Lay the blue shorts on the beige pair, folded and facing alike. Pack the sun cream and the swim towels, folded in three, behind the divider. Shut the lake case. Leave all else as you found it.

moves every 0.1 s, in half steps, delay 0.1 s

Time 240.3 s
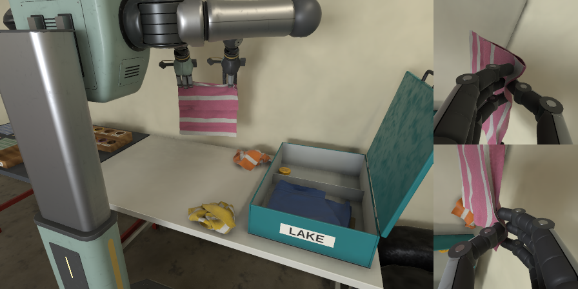C523 R515554543499582557500443582000t500490645i523499645m500507648r477497644e553492439 L466554543500582557499443582000t500510644i523501644m500493647r477501645e413450522

hold
hold
hold
hold
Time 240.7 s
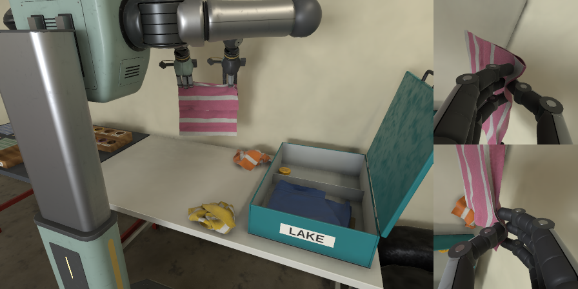C523 R515554543499582557500443582000t500490645i523499645m500507648r477497644e553492439 L466554543500582558499442582000t500510644i523501644m500493647r477501645e413450522

hold
hold
hold
hold
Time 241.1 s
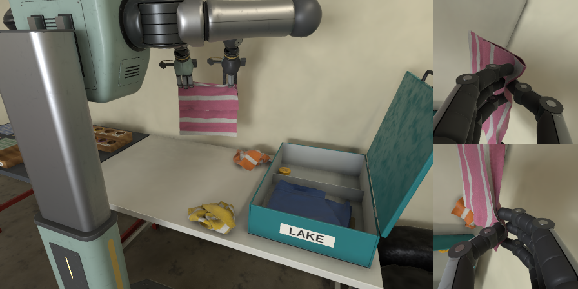C523 R515554543499582558500442582000t500490645i523499645m500507648r477497644e553492439 L466554543500582558499442582000t500510644i523501644m500493647r477501645e413450522

hold
hold
hold
hold
